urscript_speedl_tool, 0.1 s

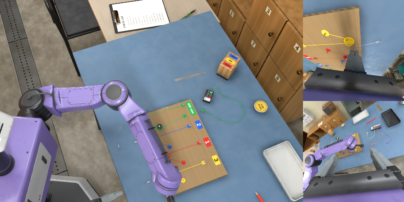R -55 900 163, 65 60 47, 33 34 -88, 94. L 73 1241 387, -2 90 44, -100 0 -4, 2. Camera 2142, 2 87 49, 100 -2 0

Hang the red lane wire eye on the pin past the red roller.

speedl(in_tool([0.000, 0.000, 0.000, 0.00, 0.00, 0.00]), a=5) # right
rq_move(0) # right
speedl(in_tool([0.004, -0.063, 0.003, -0.44, 0.27, -0.86]), a=5) # left
rq_move(255) # left
